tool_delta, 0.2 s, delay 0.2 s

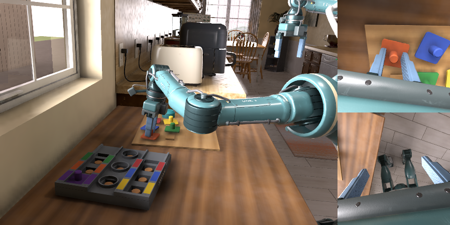R 498 118 1241, 0 100 0, 92 0 39, 110. L -50 381 988, -13 99 4, 28 0 96, 32. Base. Camera 416, 1 30 95, 100 -4 0

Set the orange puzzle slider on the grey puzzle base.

L500500500500500500481 B500500500
